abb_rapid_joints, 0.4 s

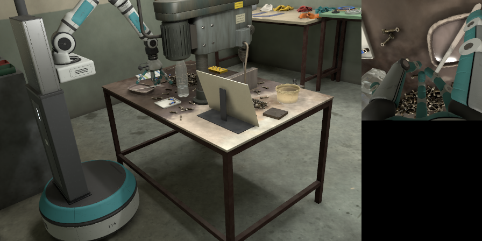R joints 12 39 111 0 29 -50, 537 -105 71, 1 0 -100, 80 61 0, 12, tips 0 -14 147, 111 -36 130, 8 12 147, -8 11 146, -110 -35 132. Torso joints 659. Base. Camera -489 -1823 728, 51 75 -42, 80 -60 -9
MoveAbsJ [12.4,39.1,111.4,-0.2,29.0,-49.5], vmax, fine, tool0;
g_MoveTo 12.4;
Set_thumb [0.0,-14.2,146.5];
Set_index [111.3,-36.2,130.5];
Set_middle [8.3,11.8,146.8];
Set_ring [-8.3,11.3,146.3];
Set_little [-109.9,-35.4,132.0];
Set_torso [659.4];
Set_base [0.0,0.0,0.0];

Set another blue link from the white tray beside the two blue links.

MoveAbsJ [22.6,38.6,114.9,-1.2,25.9,-47.5], vmax, fine, tool0;
g_MoveTo 13.0;
Set_thumb [0.0,-14.4,146.6];
Set_index [112.7,-36.6,129.1];
Set_middle [9.0,11.6,146.4];
Set_ring [-8.5,11.3,146.3];
Set_little [-113.5,-36.4,128.4];
Set_base [-0.1,-0.2,0.0];
